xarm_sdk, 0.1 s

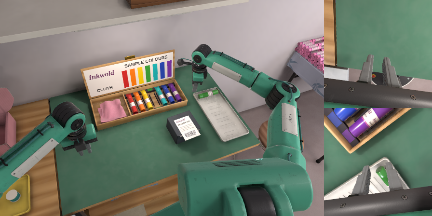R 674 -378 85, 0 0 -100, 86 -50 0, 30. L 503 211 162, -1 0 -100, -8 -100 0, 18. Camera 42 160 913, 54 -31 -78, -44 -90 4
right.set_servo_cartesian([674.2, -378.4, 85.0, -180.0, -0.2, 59.7])
right.set_gripper_position(229)
left.set_servo_cartesian([502.9, 210.9, 162.5, 180.0, 0.3, -4.8])
left.set_gripper_position(140)

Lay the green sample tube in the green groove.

right.set_servo_cartesian([658.7, -439.4, 77.9, -179.9, -0.2, 74.7])
left.set_servo_cartesian([503.0, 211.0, 162.3, 179.9, 0.3, -4.9])
